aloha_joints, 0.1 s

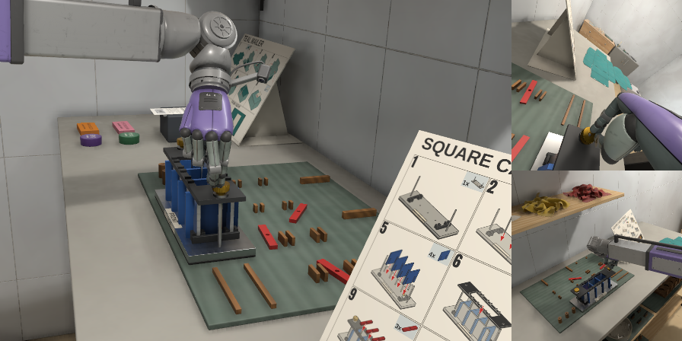R joints -5 85 171 -33 -103 116, 664 -48 941, 0 -1 -100, -40 -92 1, 0, tips 5 43 117, 18 53 120, 8 55 119, -8 29 64, -17 31 56. Torso joints 690. Base. Camera 344 -799 1229, 43 84 -32, 90 -44 4
[-0.094, 1.492, 0.171, -0.582, -1.798, 2.031, 0.00, 0.005, 0.043, 0.117, 0.018, 0.053, 0.120, 0.008, 0.055, 0.119, -0.008, 0.029, 0.064, -0.017, 0.031, 0.056, 0.690, 0.000, 0.000, 0.000]

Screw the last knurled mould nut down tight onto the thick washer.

[-0.081, 1.483, 0.197, -0.516, -1.888, 2.198, 0.00, 0.021, 0.071, 0.099, 0.019, 0.039, 0.115, 0.005, 0.043, 0.113, -0.008, 0.029, 0.064, -0.016, 0.031, 0.058, 0.690, 0.000, 0.000, 0.000]
